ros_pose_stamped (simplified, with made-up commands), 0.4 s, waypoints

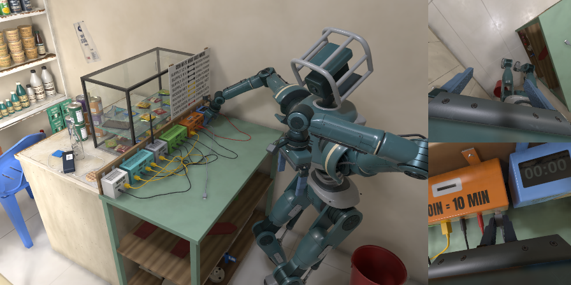R 309 -731 826, 31 -31 -90, -71 -70 0, 16. L 307 281 1174, 0 0 -100, 0 -100 0, 110. Base. Camera 750 984 1800, -24 -81 -53, -96 27 2
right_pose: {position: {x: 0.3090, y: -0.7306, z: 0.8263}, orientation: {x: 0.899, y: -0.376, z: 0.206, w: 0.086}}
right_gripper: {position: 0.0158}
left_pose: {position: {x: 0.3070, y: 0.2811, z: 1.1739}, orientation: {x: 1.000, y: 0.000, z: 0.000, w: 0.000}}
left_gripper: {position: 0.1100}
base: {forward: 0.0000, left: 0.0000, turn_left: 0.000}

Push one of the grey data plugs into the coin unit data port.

right_pose: {position: {x: 0.3190, y: -0.7396, z: 0.8283}, orientation: {x: 0.896, y: -0.375, z: 0.219, w: 0.090}}
right_gripper: {position: 0.0003}
left_pose: {position: {x: 0.3073, y: 0.2807, z: 1.1751}, orientation: {x: 1.000, y: 0.000, z: 0.000, w: 0.000}}
base: {forward: 0.0005, left: 0.0003, turn_left: 0.000}
